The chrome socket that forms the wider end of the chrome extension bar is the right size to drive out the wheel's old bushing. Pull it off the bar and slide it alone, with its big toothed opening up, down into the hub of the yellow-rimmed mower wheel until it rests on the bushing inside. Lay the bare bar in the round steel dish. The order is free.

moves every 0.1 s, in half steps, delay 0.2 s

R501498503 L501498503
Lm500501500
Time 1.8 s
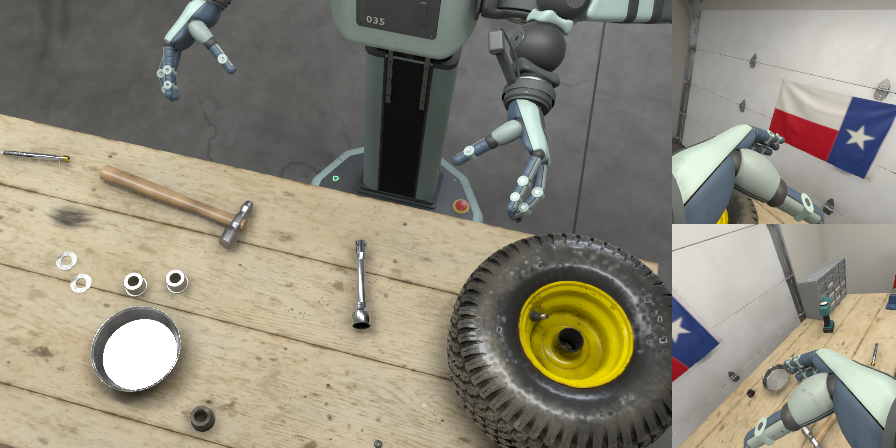C561 R445725433532540414407530480081t513490603i518589604m503590605r489590602e416697524 L542706376426533441442514580081t513510603i518411604m503411605r489410602e621703447

Li498500500m500516499r500509501
Li496500500m500537488r500536496
Li496500500m501547468r502554473
Li497500500m502535463r502544457
Lr502521462
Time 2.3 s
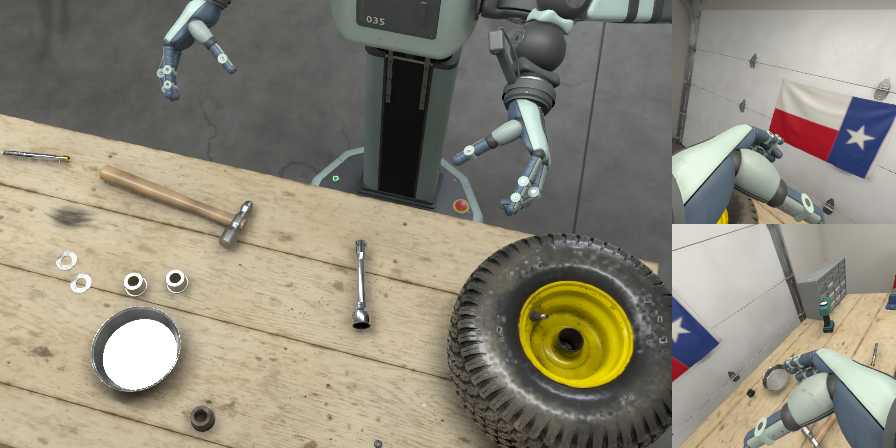C561 R445724433532540414407530480081t513490603i518589604m503590605r489590602e416697524 L542706376426533441442514581068t513510603i514411604m504448593r489446597e621703447

hold
R501500503 Lm500502494
Lm500500495r500499495
L496512505496506494500t500497501i500503501m500500497
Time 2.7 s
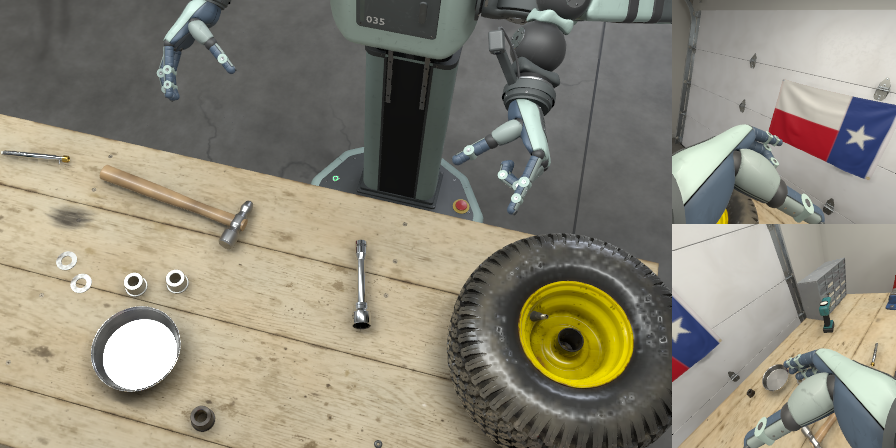C561 R445724433532540414407530480081t513490603i518589604m503590605r489590602e416697524 L542706376426533441442514581061t513511603i513411604m505463566r491467559e621703447

L488530508491514485500t500493501i500507501
L481552509487524475500t500491499i500510498
L476568511483532469500t500490494i500510493
L473574512480536465500t500489489i500509489
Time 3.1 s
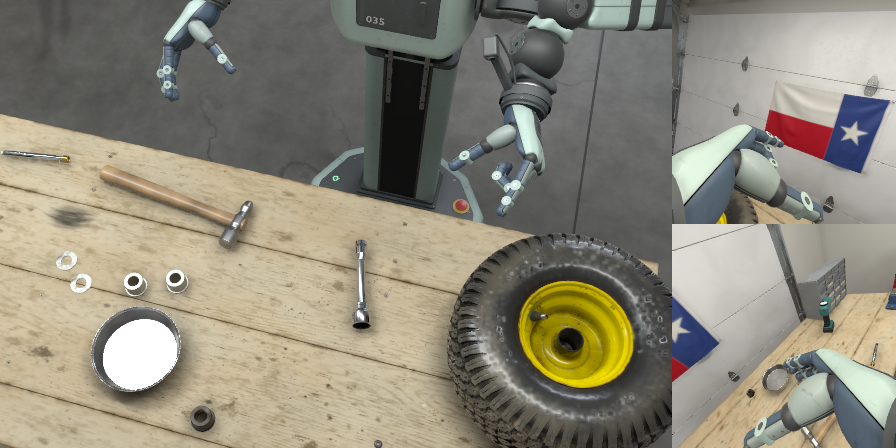C561 R445725433532540414407530480081t513490603i518589604m503590605r489590602e416697524 L539712377424538447453524585050t513504604i513419605m505464563r491466555e624708446

L470578515479538463500t500489488i500509489
L467578516480540461500t500490491i500509493
L467580516481540459500t501490496i501509497
L465580516478540460500t500497500i500503499m500500499
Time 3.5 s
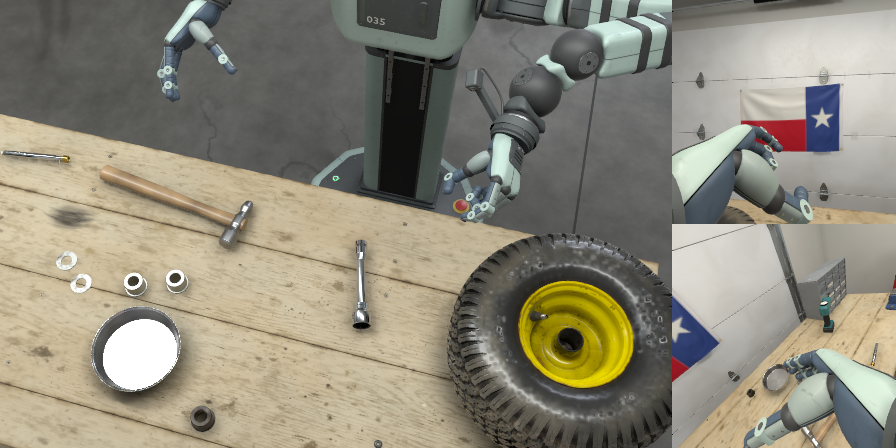C561 R446725433532540414407530480081t513490603i518589604m503590605r489590602e416697524 L532730380424552461486546588030t513490592i513432592m505464563r491466555e630720446

L465580516477540462500t501485496i502515495m500500498r500500498
L465582516480540461500t500499499i500502500m500499500r500500501
L462584517480540461500t500497498i501504499m500499500r500500501e479520472
L462584517478540460500t500504501i499495502m500500501
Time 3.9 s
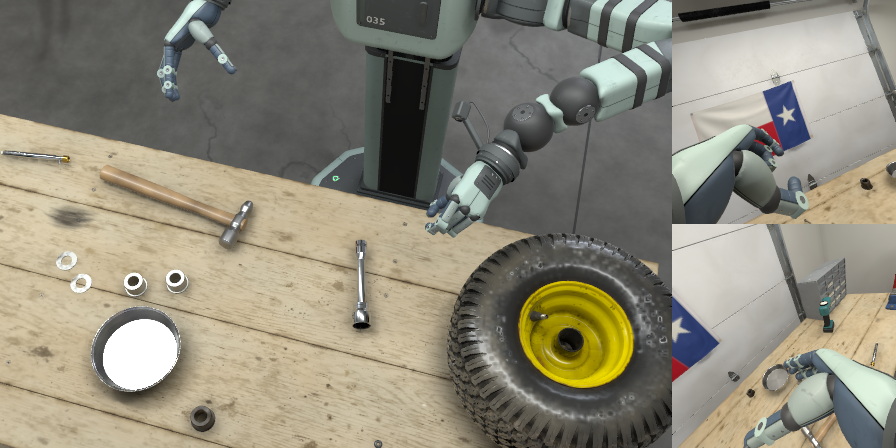C561 R445725433532540414407530480081t513490603i518589604m503590605r489590602e416697524 L526746382431567471521556580014t514480590i514442590m505464561r491466554e630725444

L462584517478540460500
L462586518480538461500
L462588518480538461500
L461592520478540460500
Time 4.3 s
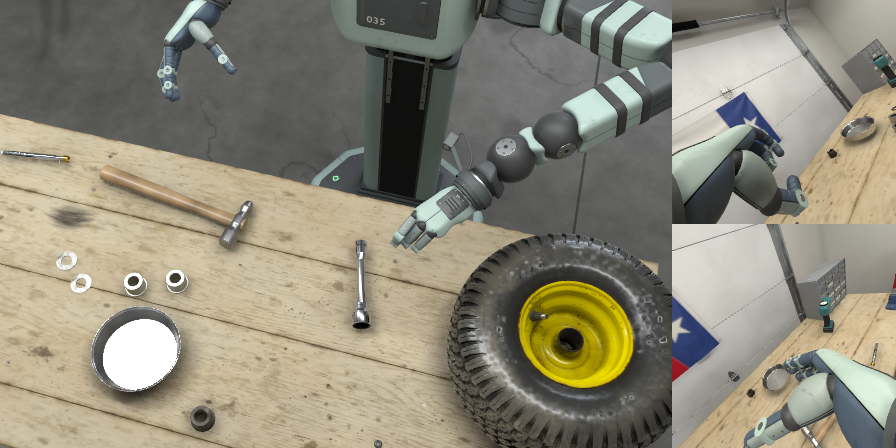C561 R446725433532540414407530480081t513490603i518589604m503590605r489590602e416697524 L517767386448583478563554556019t514482590i514439591m505463562r491466556e623727436

L462592518480540461500
L462594518480538461500
L464598517479536463500e425510461
L471592516482534466500e427516467
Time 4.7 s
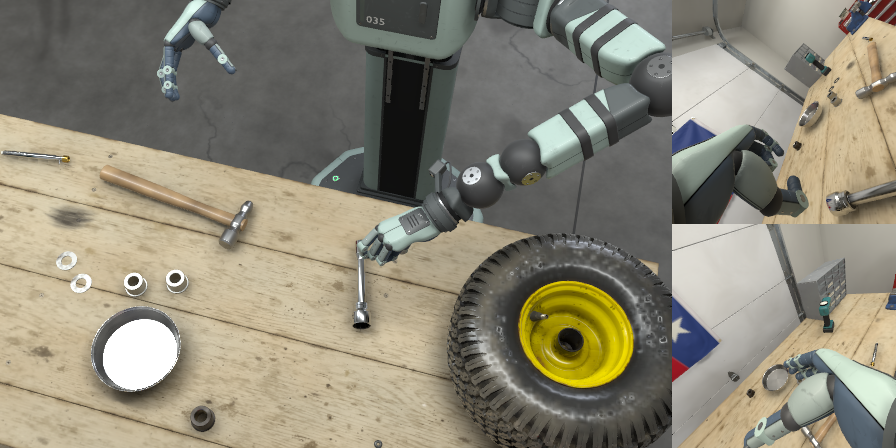C561 R445725433532540414407530480081t513490603i518589604m503590605r489590602e416697524 L509788389468592477589537526019t514483590i514439591m505463562r491466556e609727427

L479586513485530470500e431514473
L487574510486522477500e446520479
L493558506491516485500e462522486
L500536504495508491500
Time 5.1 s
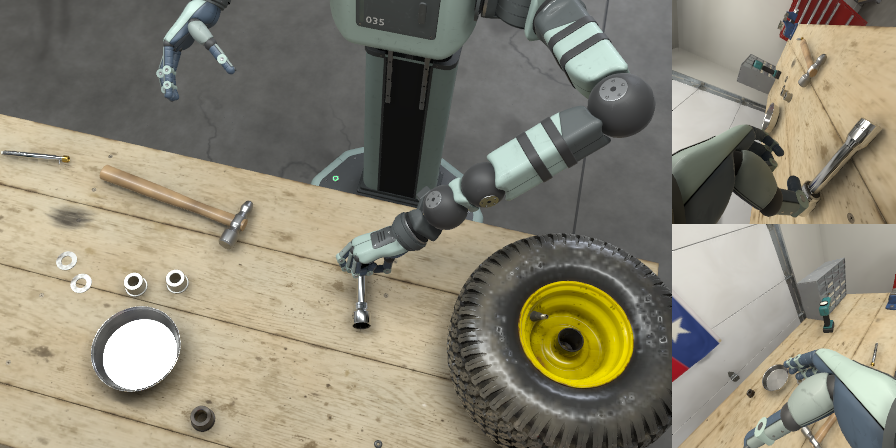C561 R445725433532540414407530480081t513490603i518589604m503590605r489590602e416697524 L504807391484594471598518502019t514483590i514439591m505463562r491466556e595730421

L504514502
hold
L502498501500500500500
hold
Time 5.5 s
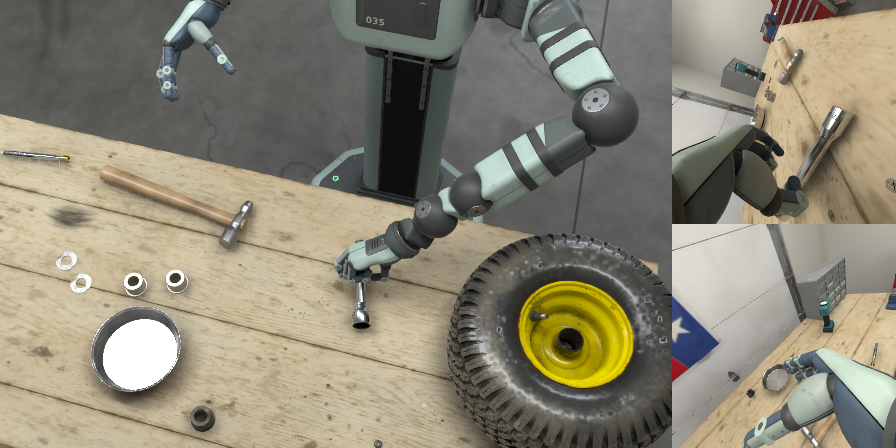C561 R445725433532540414407530480081t513490603i518589604m503590605r489590602e416697524 L504812392486594469599514498019t514483590i514439591m505463562r491466556e593732420

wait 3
L501496503
L503496503
hold
hold
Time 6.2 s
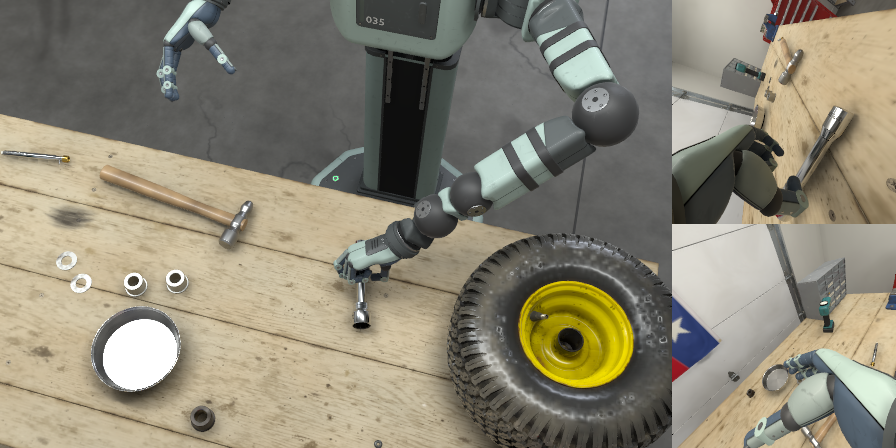C561 R445725433532540414407530480081t513490603i518589604m503590605r489590602e416697524 L504812392486594469599514498019t514483590i514439591m505463562r491466556e592732420

hold
L501500503
L501504503
L501508503
L501510503
L501508503
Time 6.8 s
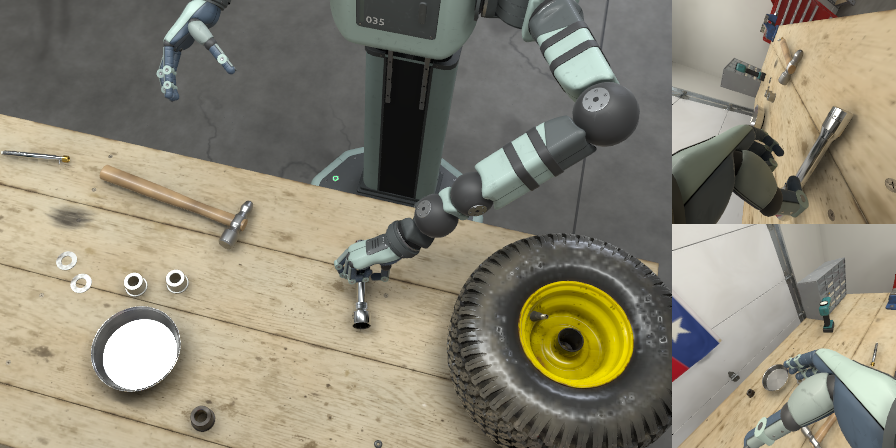C561 R445725433532540414407530480081t513490603i518589604m503590605r489590602e416697524 L504813392486594469599514498019t514483590i514439591m505463562r491466556e592732420

L501508503
L502508501
L504508502
L502508501
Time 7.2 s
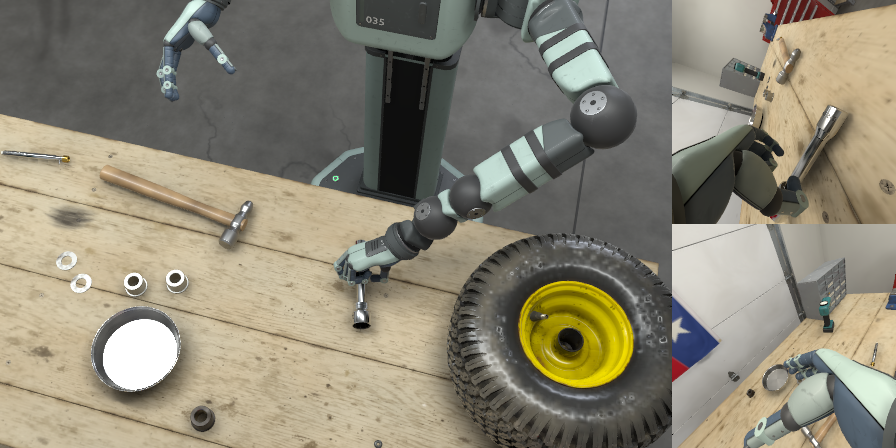C561 R445725433532540414407530480081t513490603i518589604m503590605r489590602e416697524 L504815392486594469599514498019t514483590i514439591m505463562r491466556e592733420

L500508500
L500510500
L500510500
L500510500
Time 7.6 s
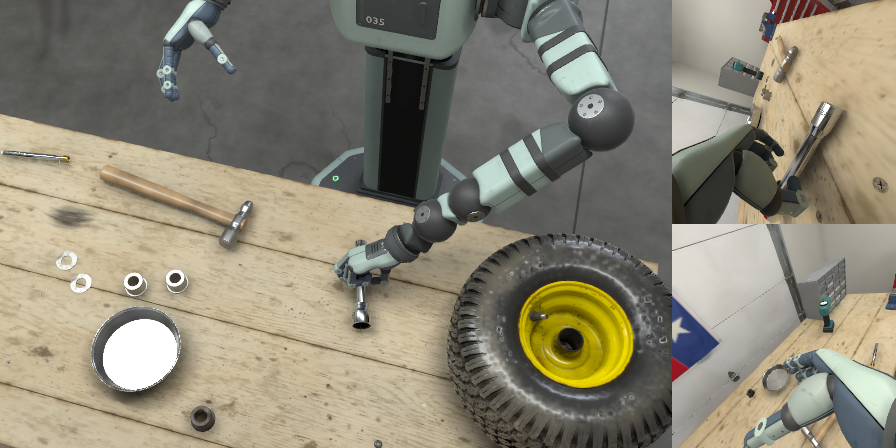C561 R445725433532540414407530480081t513490603i518589604m503590605r489590602e416697524 L504817392486594469599514498019t514483590i514439591m505463562r491466556e591734419

L499508497
L499508497
L500508500
L500510500
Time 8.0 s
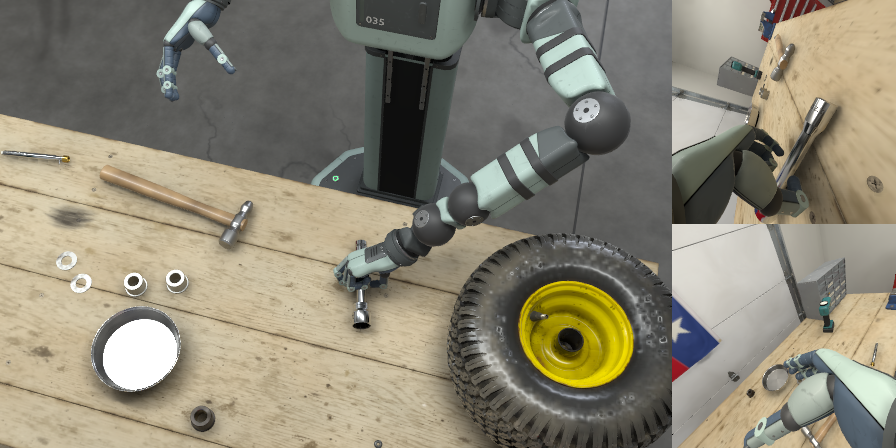C561 R445725433532540414407530480081t513490603i518589604m503590605r489590602e416697524 L504819391486594469599513498019t514483590i514439591m505463562r491466556e590736419

L501510498
L499508497
L501508498
L504498502
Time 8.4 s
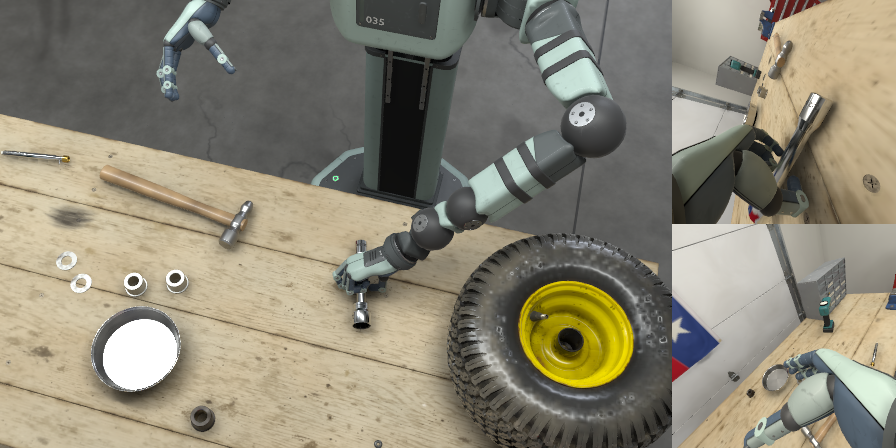C561 R445725433532540414407530480081t513490603i518589604m503590605r489590602e416697524 L503821390486594469599514498019t514483590i514439591m505463562r491466556e589738419

Lm500500502
hold
hold
hold
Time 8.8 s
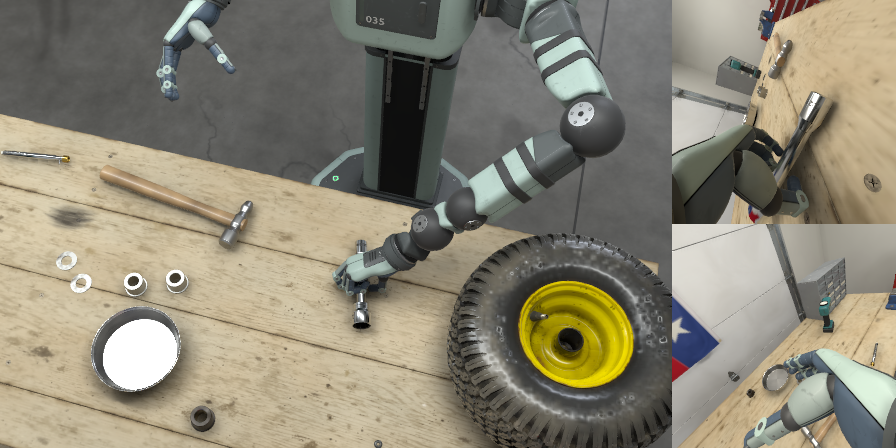C561 R445725433532540414407530480081t513490603i518589604m503590605r489590602e416697524 L503821390486594469599514498019t514483590i514439591m505464562r491466556e589737419

hold
L501498503t500497500i500503500
L503494503t501495500i501505500
L503492503
Li500505500
L501496503t500498500i500505500
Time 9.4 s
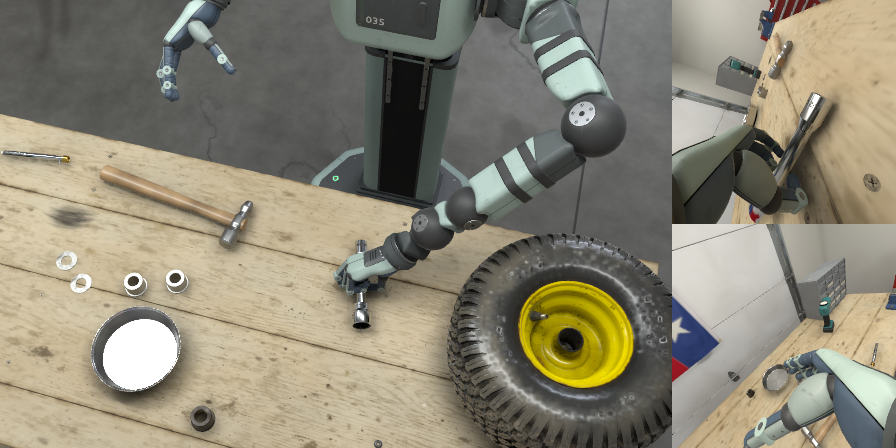C561 R445725433532540414407530480081t513490603i518589604m503590605r489590602e416697524 L504821391487594469599513498014t514480591i514442591m505464563r491466556e590737419

Li501505500
Lt500498500i501505500
Lt500497500i500505500
Lt500496500i500505500
